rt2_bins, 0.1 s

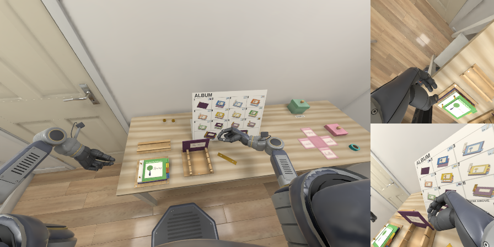R 435 -239 118, -3 93 -37, 100 5 3, 0, tips 16 46 121, 23 58 124, 6 56 123, -10 40 62, -21 39 56. L 393 313 99, -16 -86 -48, -2 -49 87, 12, tips 15 -33 124, 23 -61 125, 6 -60 125, -10 -40 66, -21 -39 60. Base. Camera 108 -10 675, 63 -8 -77, -13 -99 0

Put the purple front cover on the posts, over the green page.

0 128 133 122 130 130 125 224 128 128 128 128 127 128 128 128 128 128 128 128 128 128 128 128 128 128 128 128 128 222 128 128 128 128 128 128 128 128 128 128 128 128 128 128 128 128 128 128
